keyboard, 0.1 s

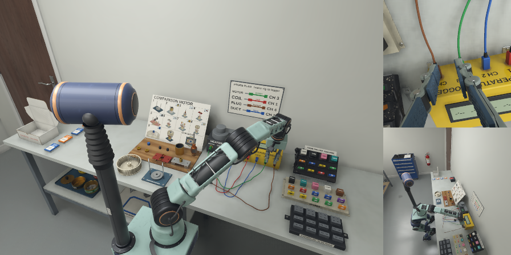R 440 815 983, 7 98 21, -94 0 33, 29. Base. Camera 909, 0 53 85, 100 0 0

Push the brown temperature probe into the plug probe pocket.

> a22 r1 s6 q4
